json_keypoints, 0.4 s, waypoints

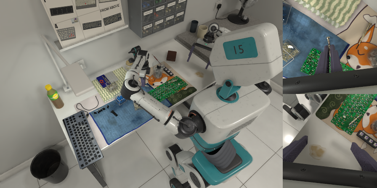R 481 -210 132, -15 35 -93, 82 57 9, 128. L 541 198 59, -1 -1 -100, 75 -66 0, 5. Base. Camera -220 591 1021, 56 -28 -78, -46 -89 -1
{"right": {"points": [498.9, -252.5, 242.6, 420.8, -252.4, 125.3, 542.0, -168.5, 137.9]}, "left": {"points": [542.1, 198.6, 178.9, 550.1, 189.6, 58.9, 531.5, 206.0, 58.9]}, "base": [0.0, 0.0, 0.000]}

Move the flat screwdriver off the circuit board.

{"right": {"points": [499.7, -289.6, 232.8, 415.4, -250.0, 127.0, 559.1, -214.7, 129.2]}, "left": {"points": [552.7, 224.5, 142.1, 560.2, 218.9, 22.1, 544.3, 231.0, 22.2]}, "base": [-0.3, 0.0, 0.000]}
